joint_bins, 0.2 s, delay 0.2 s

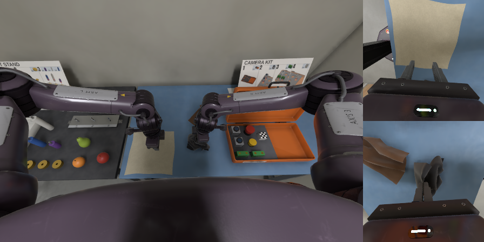R joints 82 34 -112 109 -63 -25 72, 417 -110 94, 19 0 -98, -98 0 -19, 2. L joints 88 31 -113 114 -69 -11 78, 372 103 123, 1 1 -100, 100 -5 0, 47. Torso joints 879. Base. Head -3 58. Camera 125 -3 725, 52 -3 -85, -5 -100 0

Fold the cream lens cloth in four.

120 129 120 135 138 104 129 10 128 128 128 128 128 128 128 108 128 128 128 128 128 128
